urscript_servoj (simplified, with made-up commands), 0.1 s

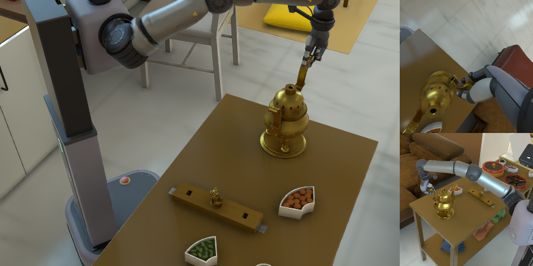R joints 125 16 -19 42 4 -85 -52, 528 -373 246, -59 -31 -75, 66 35 -67, 4, tips 13 28 104, 20 45 106, 5 45 105, -8 35 49. Torso joints 751. Base. Camera -262 -1276 1071, 32 65 -69, 89 -45 -1
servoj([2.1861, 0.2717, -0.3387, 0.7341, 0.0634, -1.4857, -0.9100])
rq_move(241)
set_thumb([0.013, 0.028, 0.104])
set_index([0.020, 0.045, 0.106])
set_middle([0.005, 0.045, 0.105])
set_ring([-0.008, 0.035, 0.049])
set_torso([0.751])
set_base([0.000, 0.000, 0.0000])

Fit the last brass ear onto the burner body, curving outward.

servoj([2.1813, 0.2676, -0.3276, 0.7893, 0.0567, -1.4263, -0.9420])
rq_move(255)
set_thumb([0.013, 0.034, 0.102])
set_index([0.019, 0.041, 0.104])
set_middle([0.005, 0.041, 0.103])
set_base([0.000, 0.000, 0.0001])
